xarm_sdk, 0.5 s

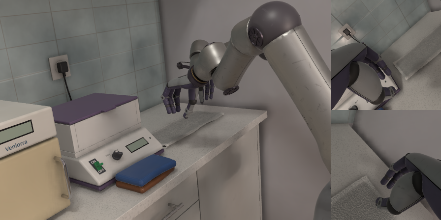R 604 -581 960, 6 0 -100, 11 -99 1, 30, tips 16 28 137, 25 75 138, 5 75 138, -14 75 134. L 534 -152 1036, 25 -12 -96, -86 42 -28, 26, tips 17 -30 136, 24 -73 138, 5 -73 137, -14 -74 133. Camera 104 892 1368, 40 -87 -27, -91 -39 -10
right.set_servo_cartesian([604.1, -581.4, 960.4, 179.5, -3.2, 6.5])
right.set_gripper_position(242)
right.move_thumb(16.4, 28.2, 136.9)
right.move_index(24.6, 74.6, 137.6)
right.move_middle(5.5, 75.1, 137.9)
right.move_ring(-14.0, 75.5, 134.1)
left.set_servo_cartesian([533.8, -152.0, 1036.0, -163.7, 0.0, -115.7])
left.set_gripper_position(212)
left.move_thumb(16.8, -30.1, 136.5)
left.move_index(24.4, -73.1, 138.1)
left.move_middle(5.5, -72.8, 137.4)
left.move_ring(-13.8, -73.6, 133.5)

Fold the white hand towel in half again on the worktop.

right.set_servo_cartesian([602.9, -582.1, 945.9, 179.6, -2.9, -10.7])
right.move_thumb(16.4, 28.3, 136.9)
right.move_index(24.2, 74.4, 137.6)
right.move_middle(5.5, 75.0, 137.4)
right.move_ring(-14.3, 75.5, 134.1)
left.set_servo_cartesian([505.4, -102.3, 1046.9, -164.9, 0.0, -117.1])
left.set_gripper_position(214)
left.move_thumb(16.8, -30.0, 136.5)
left.move_index(24.9, -73.3, 137.6)
left.move_middle(5.5, -72.9, 137.4)
left.move_ring(-14.2, -73.6, 133.5)
